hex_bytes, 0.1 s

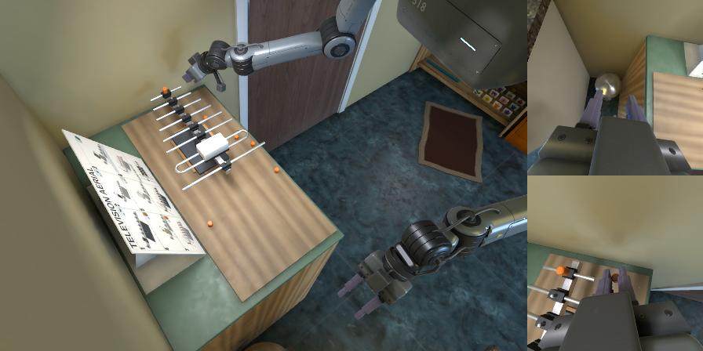R -236 834 948, -60 72 35, 50 0 87, 15. L 224 760 162, -53 77 -36, -57 0 82, 44. Base. Camera 967, 3 84 54, 100 -4 0

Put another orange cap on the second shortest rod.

84F7567B78A180574FFFF800800800800800800896800800800
